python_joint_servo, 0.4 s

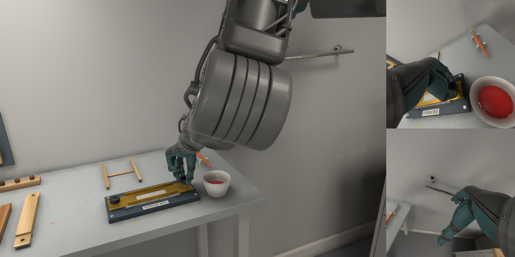R joints 99 29 -104 132 -128 91 -57, 408 -23 394, 6 12 -99, 97 -24 3, 96, tips 15 -12 123, 21 106 124, 4 106 125, -13 107 122. L joints -43 28 -1 116 -9 -41 49, 290 351 50, 1 1 -100, -95 -30 -1, 20, tips 15 -28 125, 24 -64 126, 7 -62 126, -10 -43 56. Torso joints 605. Camera -428 551 477, 89 -29 -35, -33 -94 -5
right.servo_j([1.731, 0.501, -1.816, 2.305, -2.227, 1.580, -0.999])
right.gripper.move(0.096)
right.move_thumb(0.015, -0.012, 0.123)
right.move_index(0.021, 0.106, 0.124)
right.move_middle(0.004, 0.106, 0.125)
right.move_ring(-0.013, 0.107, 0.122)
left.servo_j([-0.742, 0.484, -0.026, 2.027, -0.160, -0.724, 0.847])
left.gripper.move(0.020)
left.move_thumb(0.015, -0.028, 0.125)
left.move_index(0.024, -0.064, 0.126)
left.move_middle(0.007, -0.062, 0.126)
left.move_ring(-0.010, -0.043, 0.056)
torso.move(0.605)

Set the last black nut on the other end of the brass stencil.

left.servo_j([-0.756, 0.491, -0.017, 2.055, -0.150, -0.739, 0.845])
left.gripper.move(0.005)
left.move_thumb(0.016, -0.037, 0.122)
left.move_index(0.023, -0.060, 0.125)
left.move_middle(0.006, -0.058, 0.124)
